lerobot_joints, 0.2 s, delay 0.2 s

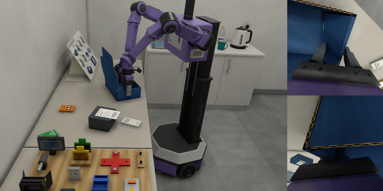R joints 118 -9 23 101 -109 -34 131, 545 -79 26, 54 -5 -84, -7 99 -10, 20. L joints 120 9 26 94 -41 -48 67, 513 152 51, 4 9 -100, -7 99 9, 56. Torso joints 750. Base. Camera 956 1497 793, -34 -81 -47, -93 36 6
{"right_j1.pos": 118.5, "right_j2.pos": -9.0, "right_j3.pos": 22.5, "right_j4.pos": 100.8, "right_j5.pos": -109.5, "right_j6.pos": -34.5, "right_j7.pos": 131.5, "right_grip.pos": 22, "left_j1.pos": 120.0, "left_j2.pos": 9.1, "left_j3.pos": 26.0, "left_j4.pos": 94.5, "left_j5.pos": -41.4, "left_j6.pos": -47.7, "left_j7.pos": 67.3, "left_grip.pos": 60, "t1.pos": 749.7, "forward.pos": 0.0, "left.pos": 0.0, "turn_left.pos": 0.0}

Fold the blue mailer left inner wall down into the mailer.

{"right_j1.pos": 116.9, "right_j2.pos": -9.2, "right_j3.pos": 22.5, "right_j4.pos": 100.3, "right_j5.pos": -112.0, "right_j6.pos": -36.5, "right_j7.pos": 134.9, "right_grip.pos": 22, "left_j1.pos": 126.7, "left_j2.pos": -13.3, "left_j3.pos": 11.2, "left_j4.pos": 103.3, "left_j5.pos": -68.5, "left_j6.pos": -23.5, "left_j7.pos": 95.2, "left_grip.pos": 59, "t1.pos": 748.8, "forward.pos": 0.0, "left.pos": 0.0, "turn_left.pos": 0.0}
